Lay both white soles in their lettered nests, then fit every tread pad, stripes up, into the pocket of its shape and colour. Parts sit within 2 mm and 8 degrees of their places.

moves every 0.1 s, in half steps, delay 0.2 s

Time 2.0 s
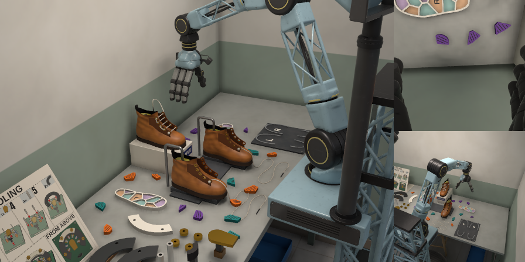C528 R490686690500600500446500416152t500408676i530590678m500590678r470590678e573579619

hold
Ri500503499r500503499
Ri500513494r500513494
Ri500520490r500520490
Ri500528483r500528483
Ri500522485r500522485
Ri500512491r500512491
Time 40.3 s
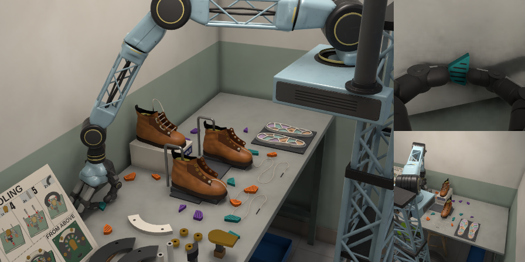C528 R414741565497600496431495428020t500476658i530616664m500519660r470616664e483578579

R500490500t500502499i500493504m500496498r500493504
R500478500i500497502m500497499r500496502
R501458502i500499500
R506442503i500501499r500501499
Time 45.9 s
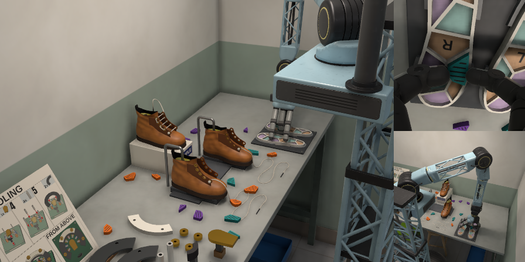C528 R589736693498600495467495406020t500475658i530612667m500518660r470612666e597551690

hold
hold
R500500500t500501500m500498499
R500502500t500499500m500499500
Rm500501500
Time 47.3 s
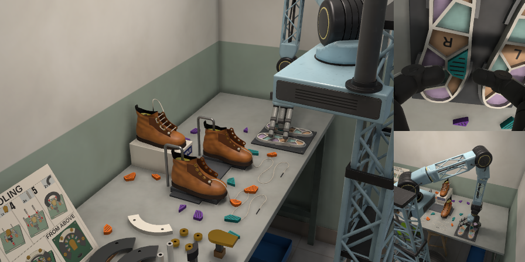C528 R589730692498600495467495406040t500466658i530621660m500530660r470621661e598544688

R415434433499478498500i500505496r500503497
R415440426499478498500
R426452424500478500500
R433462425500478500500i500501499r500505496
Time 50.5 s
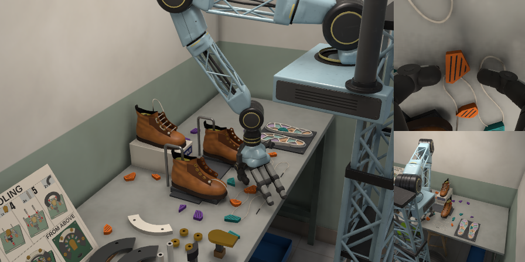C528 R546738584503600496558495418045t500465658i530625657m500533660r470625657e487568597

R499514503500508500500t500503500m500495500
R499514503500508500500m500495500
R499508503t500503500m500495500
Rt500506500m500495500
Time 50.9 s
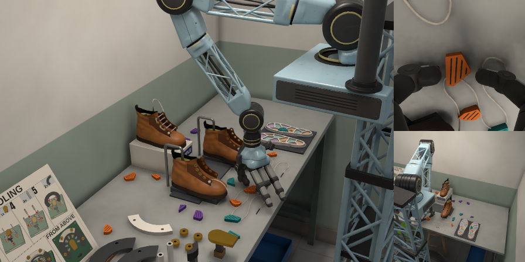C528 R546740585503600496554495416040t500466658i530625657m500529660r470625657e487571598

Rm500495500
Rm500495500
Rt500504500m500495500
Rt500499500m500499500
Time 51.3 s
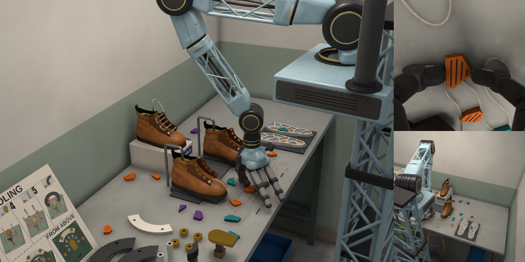C528 R546740585503600496554495416029t500471658i530625657m500523661r470625657e487571599

Rt500500499i500498502m500497498r500498502
Rt500501498i500494505m500495497r500493506
Ri500493506
Rt500504499i500493506m500495499r500492506
Ri500492506r500492506
Ri500492506r500492506
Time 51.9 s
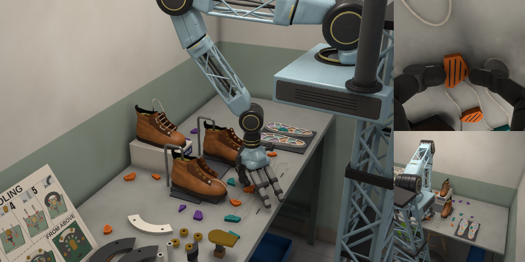C528 R546740585503600496554495416027t500471657i530619662m500522659r470619662e487571599

Rr500492505
R502500499t500503499i500495504r500493505
R502490499t500502499i500497502m500496499r500495503
R500478500i500500499m500497499r500497502
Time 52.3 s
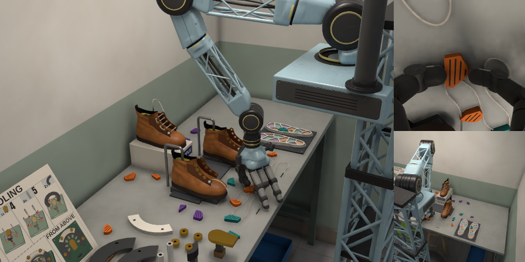C528 R546740585503600496554495416027t500472658i530611668m500522660r470609669e487571599

R498458501i500503498r500501499
R496442505500502500500i500502499
R481430524500512500500t500503499i500499500r500503498e534406536
R462424546500524500500i500503497r500503498
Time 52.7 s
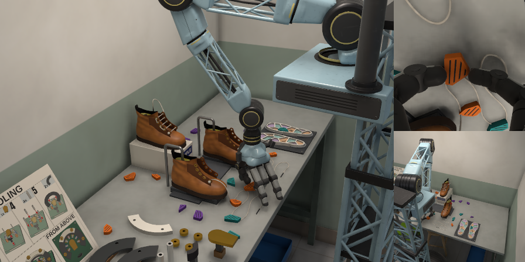C528 R546734585503600496554495416027t500472658i530612668m500522660r470606671e489562598

R458418573500538500500r500503498e567372571
R464414596500552500500i500501499r500503498e578372567
R477414607500564500500i500499501e590378571
R490414613500570500500r500502499e603386575
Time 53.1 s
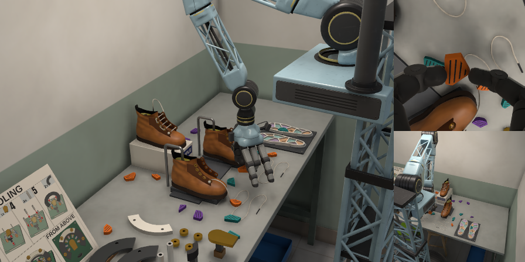C528 R539717596502600495535495406026t500472658i530614665m500522660r470610668e502536612

R507422608500572500500e609402577
R521432600500572500500r500501499e610420574
R534452586500572500500e600444573
R544470576500572500500
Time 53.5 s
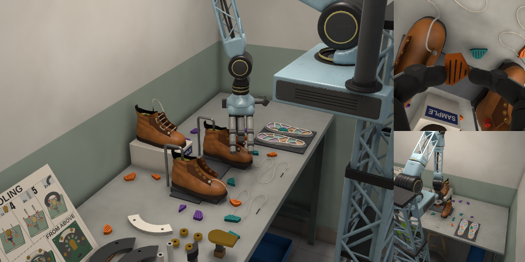C528 R538700618500600495485495401026t500472658i530612667m500522660r470612667e524515628

R546486571500570500500
R543494574500570500500
R543502577500570500500
R548510579500570500500
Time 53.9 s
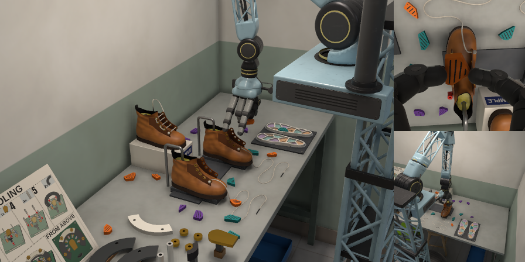C528 R547695634497600496438495422026t500472658i530612667m500522660r470612667e543510643

R556520576500570500500
R561534574500572500500
R569548571500572500500
R576562568500572500500
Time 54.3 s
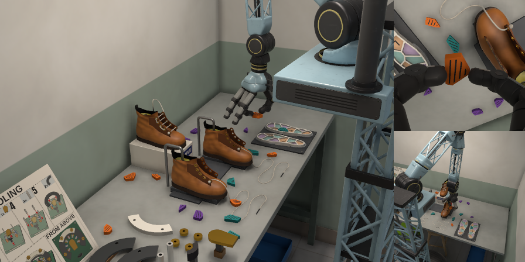C528 R557698651496600498407495464026t500472658i530612667m500522660r470612666e560514659

R583568564502572499500
R588572559502570499500
R580574549503560501500t500502500i500501499
R565574535501546502500
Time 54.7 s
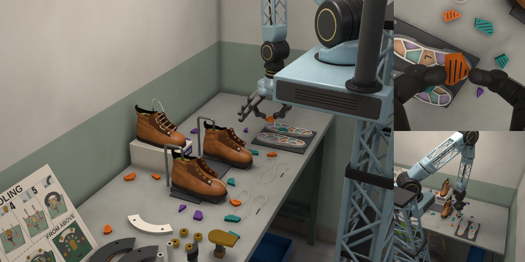C528 R573711665496600500401496517026t500472658i530612667m500522660r470612666e576528676

R542568522500530500500
R519558510502514499500
R504546503
R499532498
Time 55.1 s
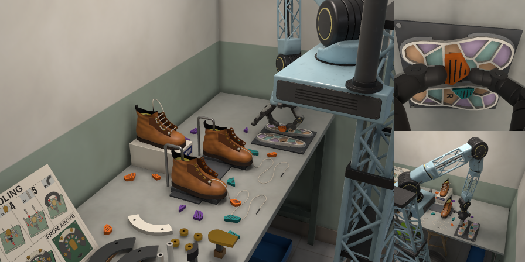C528 R585726672496600501411495546026t500472658i530613666m500522660r470612666e587543686

R500520500
R500508500
hold
hold
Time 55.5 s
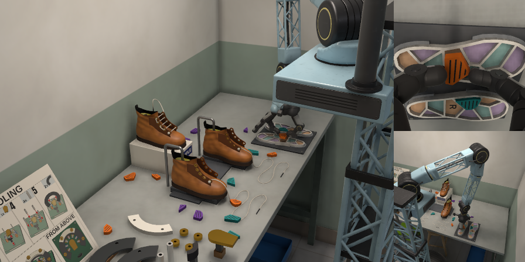C528 R586732672496600502411495546026t500472659i530613666m500522660r470612666e585549688

hold
R499502498510498497500
R499504498518496492500
R498506497517496493500
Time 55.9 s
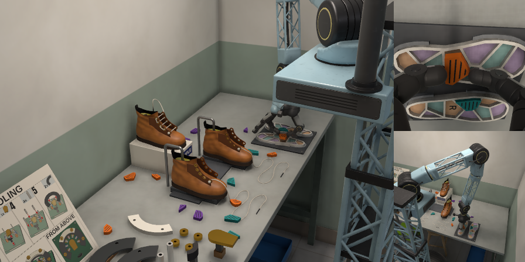C528 R586732672496600503411495546026t500472659i530613666m500522660r470612666e583549687

R497506499
R503506501
R501506502
R497508499
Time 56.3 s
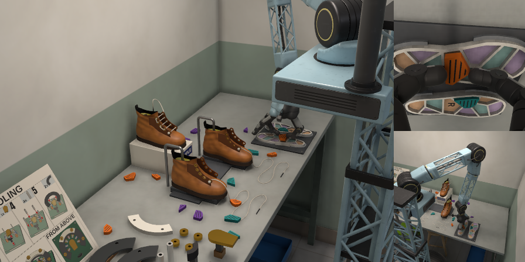C528 R586733672499599512410494543026t500472659i530613666m500522660r470612666e574552686

R499508498
R502508499
R500508500
hold
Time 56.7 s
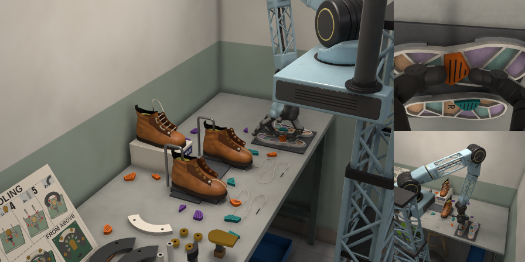C528 R586735672499599512410494543026t500472659i530613666m500522660r470612666e573554687

hold
hold
Rt500501499m500498499
R500502500t500499500m500499500
Rm500501500
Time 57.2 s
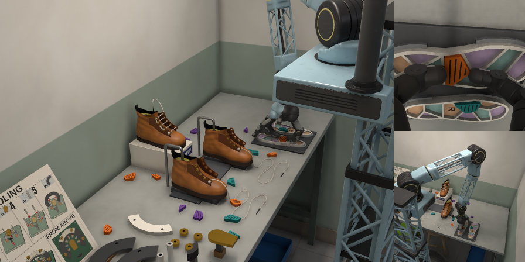C528 R586736672499599512410494543026t500472659i530613666m500522660r470612666e573554687

Rt500499500
Rt500498500m500502500
R500498500t500498500m500502500
R500492500t500496500i500502499m500505500r500502499
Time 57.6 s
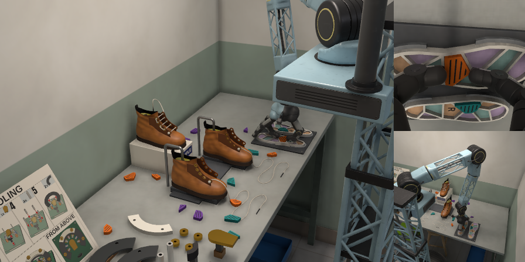C528 R586736672499599512410494543028t500471658i530613666m500522660r470612666e573555687

R500484500t500498500i500505496r500505496
R496478505t500500499i500508494r500508494
R486476512498498501500t500501500i500508494r500509493
R465480528496496500500i500506495
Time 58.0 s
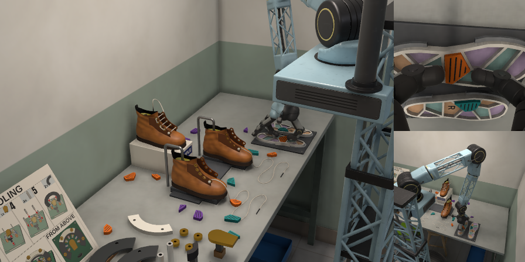C528 R585734672499599512410494543035t500469658i530616664m500527660r470615664e573551686

R445488549496496500500i500503497r500504496
R424496565494496501500i500502498r500502498
R413502573492494502500
R411512579493494504500
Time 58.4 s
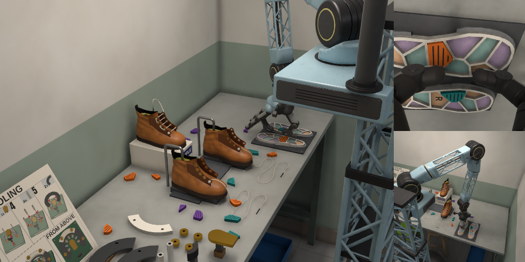C528 R577731679499600509409495541035t500470658i530623658m500528660r470623658e570546683

R412520576493494504500r500501499
R420526570495494503500
R432526558497494502500
R457522538497496502500
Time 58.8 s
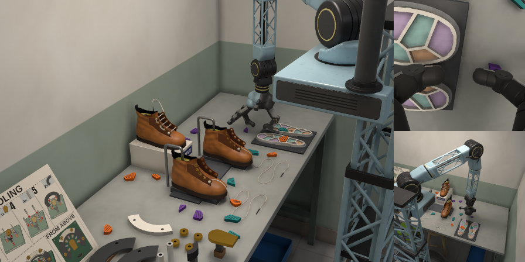C528 R558734695497600503407496537035t500470658i530624657m500528660r470624657e566550683

R478514519
R493508508
hold
hold
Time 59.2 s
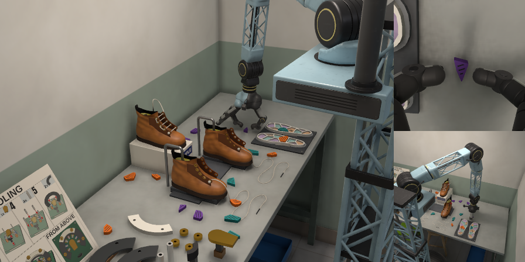C528 R550738702496600501406496535035t500470658i530624657m500528660r470625657e565555684

hold
R500506500t500502500m500498500
R500514500t500505500m500495500
R500514500500502500500t500505500m500495500
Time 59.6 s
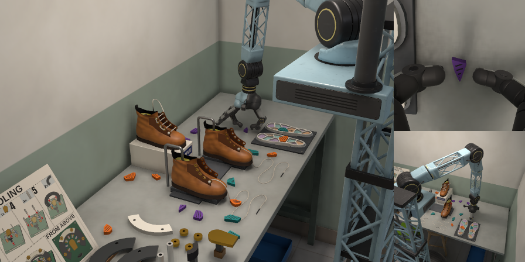C528 R550738702496600501406495535035t500470658i530624657m500528660r470625657e565555684

R500508500t500504500m500495500
R500502500t500503500m500495500
Rt500503500m500495500
Rt500503500m500495500
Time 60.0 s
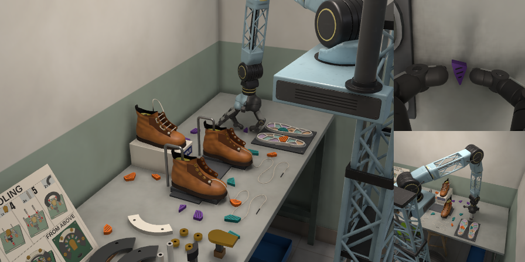C528 R550741702496600501407495536024t500474658i530624657m500522660r470625657e565557685

Rt500504500m500495500
Rt500504500m500495500
Rt500504500m500495500
Rt500505499m500495499
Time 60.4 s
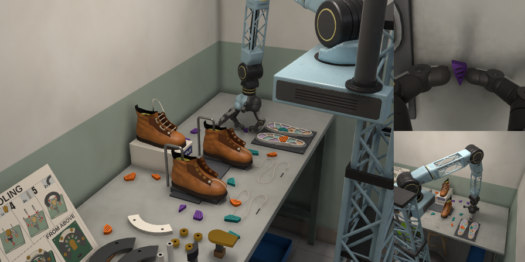C528 R550741702496600501407495536015t500478659i530624657m500516660r470625657e565557685

Rt500501499m500498499
Rt500501498i500499501m500497498r500498502
Rt500502498i500493506m500494497r500495505
Rt500503498r500493506
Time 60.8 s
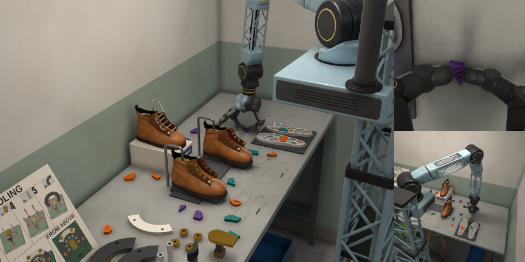C528 R550741702496600501407495536011t500479659i530624657m500514661r470624657e565557685

Rt500504498i500492506r500492506
Ri500492506r500492506
Ri500492506r500492506
R502498499i500492505r500492505
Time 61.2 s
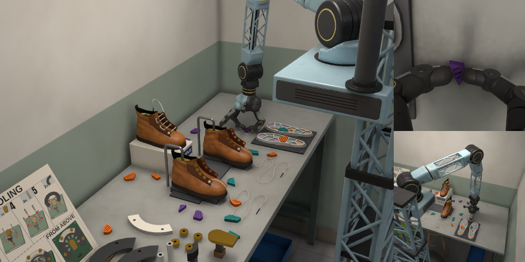C528 R550741702496600501407495536011t500479658i530615664m500513660r470616664e565557685

R506490499500496500500t500503498i500492505m500495498r500492505
R519482497500490500500i500495503m500496498
R546470493500476500500i500498501
R577462487500464500500i500501499r500501500
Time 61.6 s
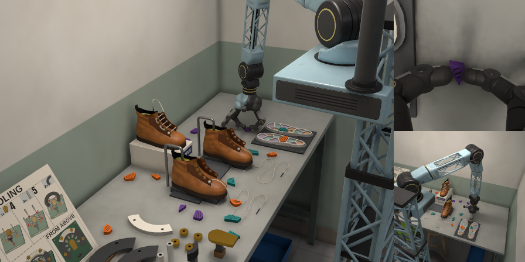C528 R552739702496600501406495533011t500479658i530606670m500513660r470607670e567555685

R600460483500452500500t500502499i500503498r500502499
R615466480500444500500i500504498r500503498
R621478479500440500500i500504498r500503498
R623492478500440500500
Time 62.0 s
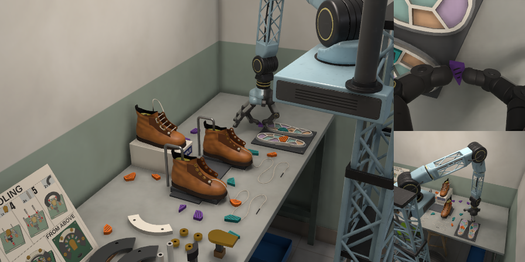C528 R571731699495600500400495500011t500479658i530608669m500513660r470608669e583547687

R621500479499440498500i500502499r500502498
R618504478499442498500i500501499r500502499
R606508480499448498500i500501499r500502499
R589512483499458498500
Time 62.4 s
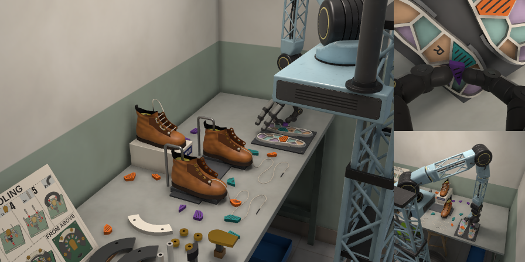C528 R596730694496600498410495457011t500479658i530612667m500513660r470611667e604545689

R559510490500472500500
R530506497500486500500
R512502498
hold
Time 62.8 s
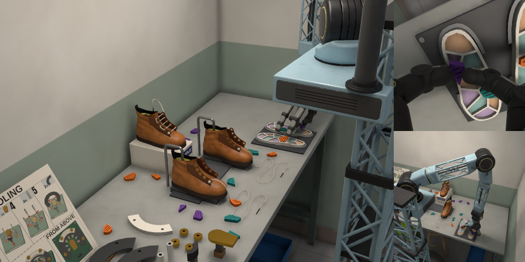C528 R610732692496600497422495438011t500479658i530612667m500513660r470612667e614547689

R499500498499500498500
hold
R498500501500500500500
hold
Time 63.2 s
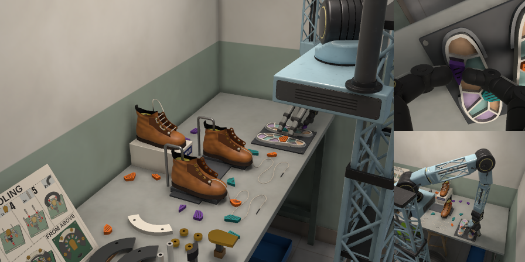C528 R610732691497600496422495437011t500479658i530612667m500513660r470612667e614547689

R500506500
R500512500
R500512500
R500510500
R500508500
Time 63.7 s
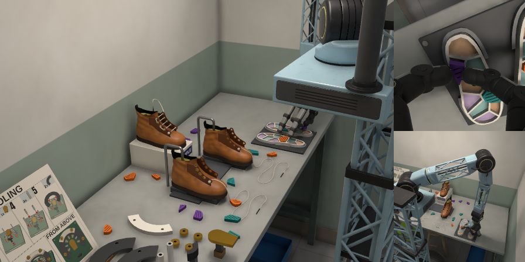C528 R610734692496600496422495437011t500479658i530612667m500513660r470612667e614549690

R500508500
R498506501
R500506500
R500504500
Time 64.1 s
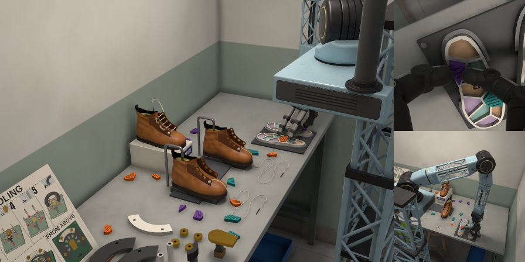C528 R610736692496600496422495437011t500479658i530612667m500513660r470612667e613551691

hold
hold
hold
Rt500501500m500498499
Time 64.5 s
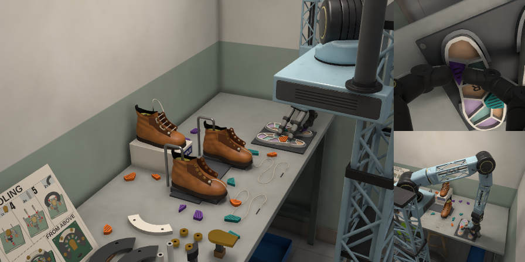C528 R610736692496600496422495437011t500479658i530612667m500513660r470612667e613551691

R500502500t500501500m500499500
Rt500499500m500501500
hold
Rt500498500m500502500
R499498498t500497500m500502500
